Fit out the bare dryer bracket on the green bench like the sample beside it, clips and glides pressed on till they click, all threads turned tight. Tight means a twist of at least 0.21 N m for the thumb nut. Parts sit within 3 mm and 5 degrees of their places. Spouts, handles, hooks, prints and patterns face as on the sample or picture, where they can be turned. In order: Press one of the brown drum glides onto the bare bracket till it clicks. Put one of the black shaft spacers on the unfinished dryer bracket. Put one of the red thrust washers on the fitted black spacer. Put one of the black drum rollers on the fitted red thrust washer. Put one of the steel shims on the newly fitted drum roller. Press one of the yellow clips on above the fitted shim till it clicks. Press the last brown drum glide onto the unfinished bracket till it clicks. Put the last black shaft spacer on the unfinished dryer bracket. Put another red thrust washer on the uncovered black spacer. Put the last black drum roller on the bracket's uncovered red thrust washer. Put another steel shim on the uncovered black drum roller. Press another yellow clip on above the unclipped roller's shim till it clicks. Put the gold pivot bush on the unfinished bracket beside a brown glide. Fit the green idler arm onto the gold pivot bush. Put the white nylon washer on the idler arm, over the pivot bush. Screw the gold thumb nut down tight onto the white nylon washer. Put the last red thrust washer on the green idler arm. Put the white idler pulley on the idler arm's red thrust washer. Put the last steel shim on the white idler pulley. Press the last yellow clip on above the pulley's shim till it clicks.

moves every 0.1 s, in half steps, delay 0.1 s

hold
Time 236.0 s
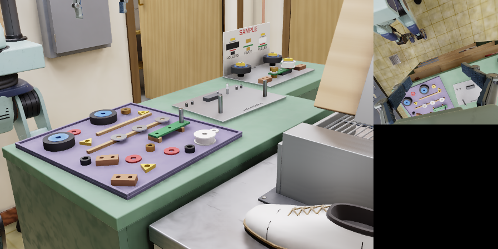C521 R432541590500600500576500564138e350442602

hold
hold
Re498500491
hold
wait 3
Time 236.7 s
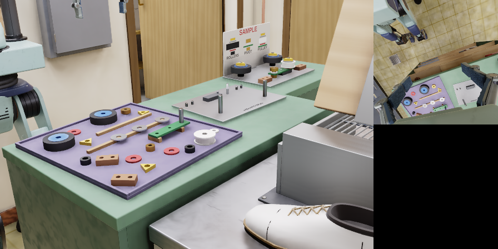C521 R432541590500600500576500564138e350442601

B504503501
B513509503
B523517506
B532523509
B538528511
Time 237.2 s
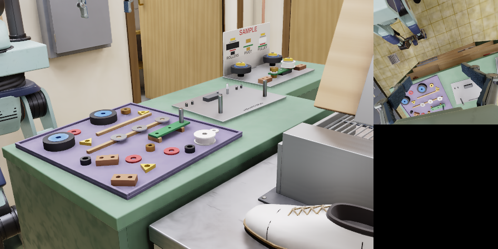C521 R438541590500600500576500565138e356442599

B543532512
B545534512
B546534512
B544532512
B541530511
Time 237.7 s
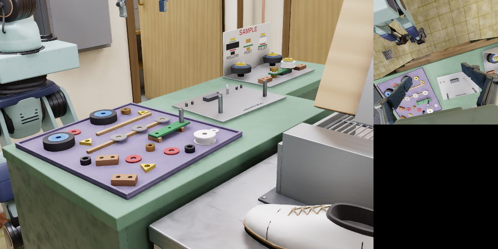C521 R468542589500600500573500568138e385442594

B535525510
B527519507
B517513505
B507506502
hold
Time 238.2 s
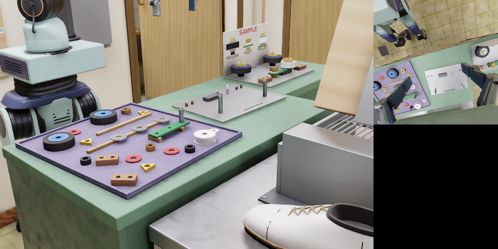C521 R489542588499600500571500571138e406442591

hold
hold
hold
hold
hold
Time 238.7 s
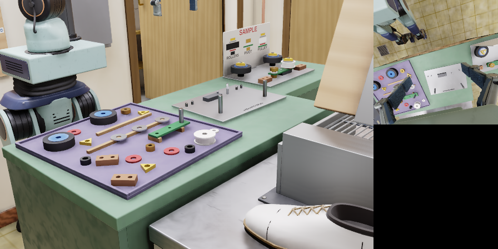C521 R489541588500600500571500571138e406442591

R493506474500492500460
R484514444500484500460
R475522417500482500460
R472524405500482500460
R470526401500482500460
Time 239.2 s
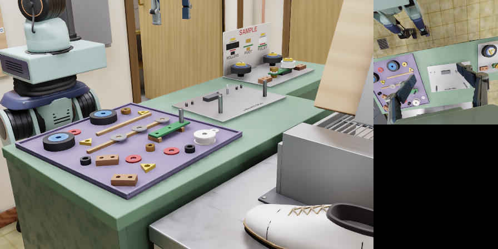C521 R485545575500600500562500578112e405442590

R470528398500482500460
R469528397498482501460
R472528397497482499460
R470528398497482499500
R470528398498482501500
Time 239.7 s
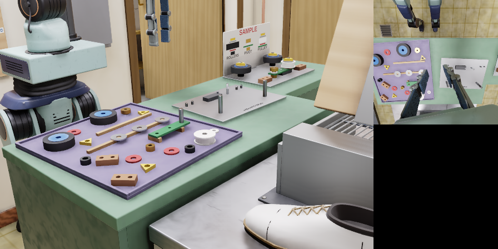C521 R477553547500600501548499588040e407443584

R470528398498482501500
R470530398500482500500
R470530398499482498500
R470532401497482499500
R470532398497482499500
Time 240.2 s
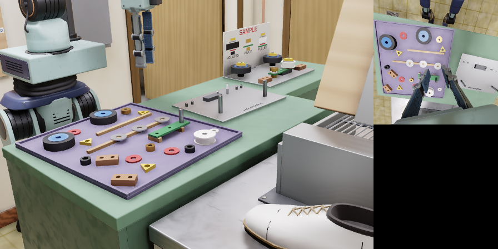C521 R469561519500600501532499595036e413446572

R471532400498482501500
R471534400498482501500
R472534402497482499500
R471536400497482499500
R470540401497482499500
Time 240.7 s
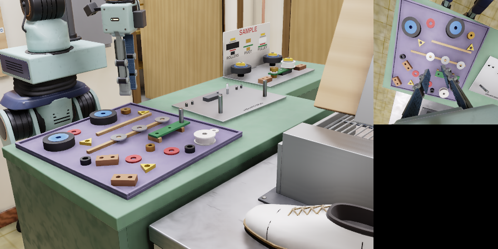C521 R461570492500600501515499599036e418454556

R471544403499482498500
R474544408500484500500
R475548414498484501500
R480552425497482499500
R487550452497484499500
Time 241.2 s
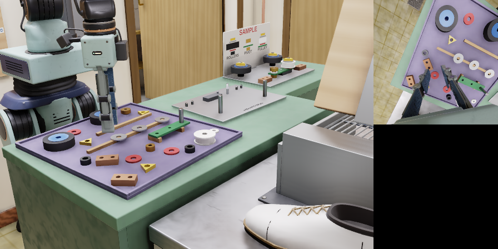C521 R454583467500600501499499600036e419468536

R493542474497490499500
R499524491497496499500
hold
hold
hold
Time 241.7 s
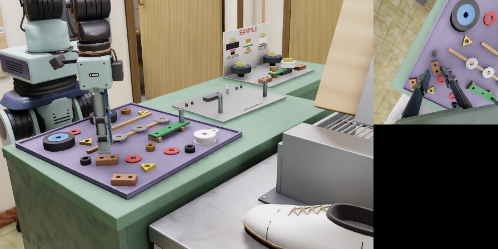C521 R452590461500600500492500600036e419475529

R500518500
R501536502500498500500
R501538502
R500526500
R498514501
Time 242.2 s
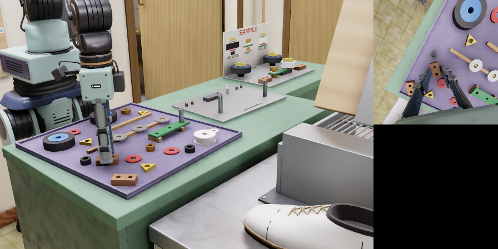C521 R453596462500600500491500600036e419478528

R500508500
hold
hold
R500500500500500500477
hold
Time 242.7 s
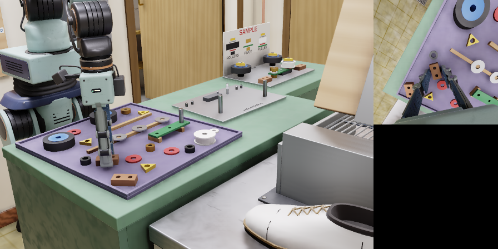C521 R452598462500600500492500600036e420479527

hold
hold
hold
hold
hold
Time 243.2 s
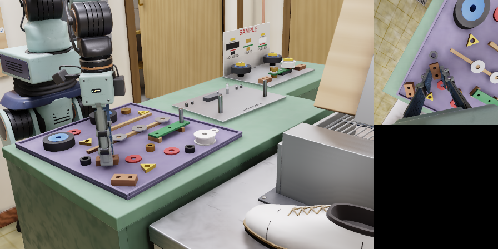C521 R452598462500600500491500600025e420479527

hold
R500480500
R502456503
R512432519500494500500
R525422541500490500500
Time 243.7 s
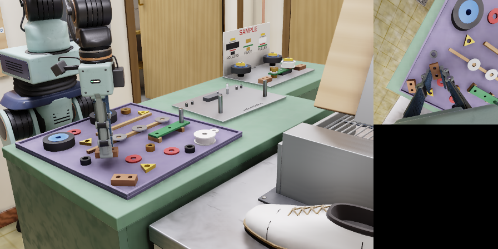C521 R453591462501600500491500600025e419477529

R542442564500488500500
R555470581503488501500
R560492590503488501500
R561498592500488500500
R560500594500488500500
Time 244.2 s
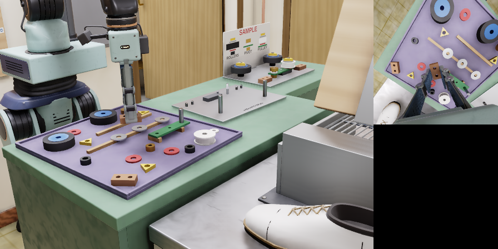C521 R466581482501600500480500598025e421465541

R559500593502488499500
R560500590502488499500
R561500592501488502500
R561500592501488502500
R560500590502488499500e527492540
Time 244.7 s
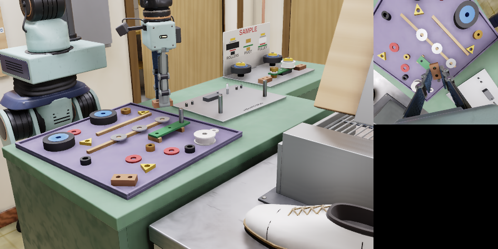C521 R482581507500600500469500595025e426460552

R558500591502488499500e527494540
R562500593500488500500
R561500592500488500500
R560500590502488499500
R560500590502488499500
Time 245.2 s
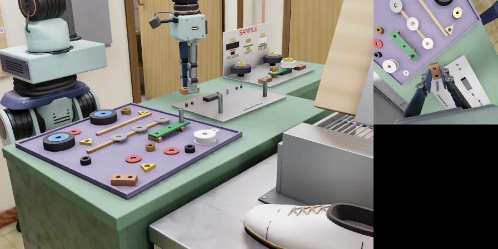C521 R499581532500600500458500591025e434459563

R561500592500488500500
R561500592500488500500
R562498593501488497500
R559500593501488497500
R558500591500488500500
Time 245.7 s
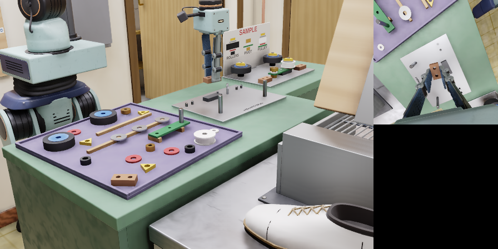C521 R515581558501600500448500586025e442462571

R561500592500488500500
R562502593502488499500
R561506592501488497500
R557516585499488498500
R545536569500488500500
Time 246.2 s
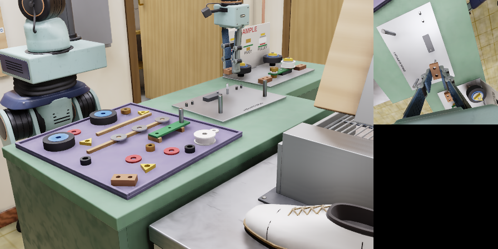C521 R532582583501600500439500579025e452469581

R531552547502488499500
R516550523501490497500
R507538507501492497500
R500520500
hold
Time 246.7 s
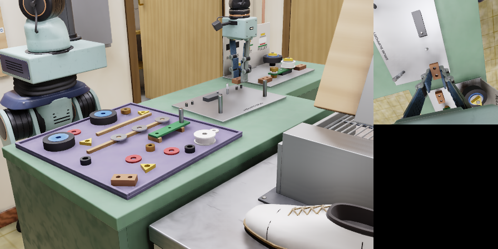C521 R537593592501600500432500573025e461478585

hold
hold
R500500500
R500502500
R498506501
R498506501499500503500
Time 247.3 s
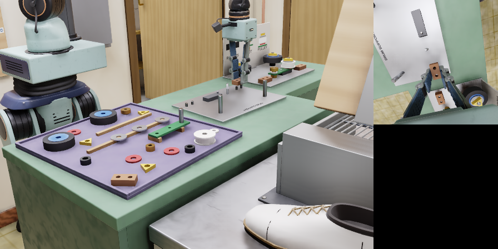C521 R537593591501600501432500573025e461479585

R500506500
R500508500
R498512501
R500512500
R500510500
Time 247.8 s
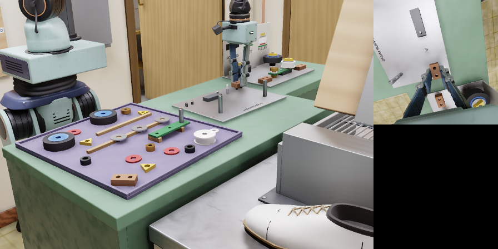C521 R537596592500600500432500573025e462480585

R500506500
hold
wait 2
R500502500
R500506500
R500510500
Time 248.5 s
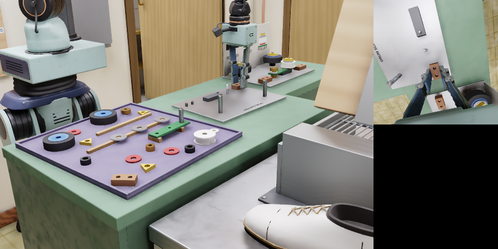C521 R537597592500600500432500573025e462481585

R500512500
R500516500
R500520500
R500524500
R500528500
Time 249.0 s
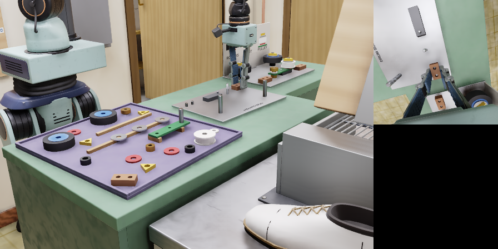C521 R537597592500600500432500573025e463481585

R500534500
R500538500
R500542500
R504506500
hold
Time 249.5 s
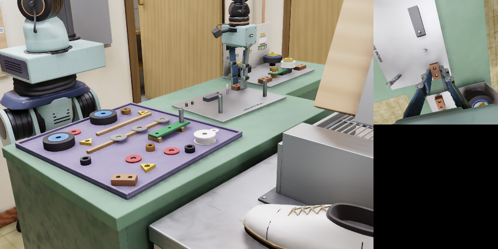C521 R537598592500600500432500573025e463482585

hold
hold
hold
hold
R507500500
R507498500
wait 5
R507496500
hold
hold
R500500500
